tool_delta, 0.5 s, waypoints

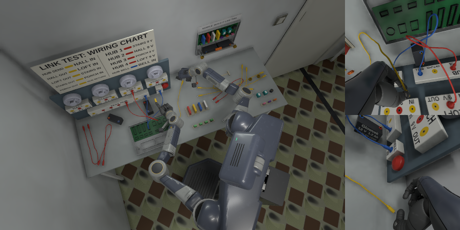R 45 1362 786, 6 99 16, -98 3 20, 14, tips 17 27 106, 17 67 108, 7 44 74, -10 40 66, -21 39 59. L -134 1283 565, -66 2 75, -22 -96 -17, 0, tips 15 -39 125, 16 -56 126, 6 -45 63, -10 -43 56, -22 -41 52. Base. Camera 1474, -3 93 36, 100 3 0

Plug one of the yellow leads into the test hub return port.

R463523566499499509501t500500500i500500500m500499499r500500500l500500499 L500501499500500500500t501491497i501510497m500500500r500500500l500500500 B500500500
